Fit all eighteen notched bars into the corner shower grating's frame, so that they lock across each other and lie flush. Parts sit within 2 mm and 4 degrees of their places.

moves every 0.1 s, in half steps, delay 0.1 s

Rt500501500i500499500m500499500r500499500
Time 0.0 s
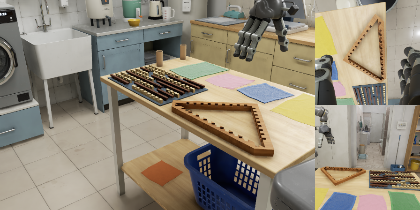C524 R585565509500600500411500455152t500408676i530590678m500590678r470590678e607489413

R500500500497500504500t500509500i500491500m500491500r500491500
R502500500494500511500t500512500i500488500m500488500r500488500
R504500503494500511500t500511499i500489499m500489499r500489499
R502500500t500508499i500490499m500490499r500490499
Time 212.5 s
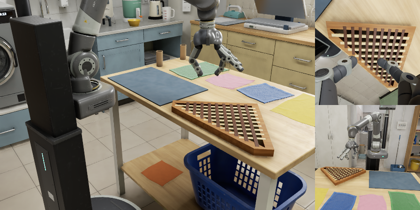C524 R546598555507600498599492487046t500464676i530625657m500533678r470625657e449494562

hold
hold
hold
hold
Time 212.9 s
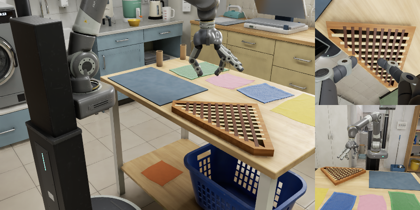C524 R546598555507600498599492487046t500464676i530625657m500533678r470625657e449494562

done
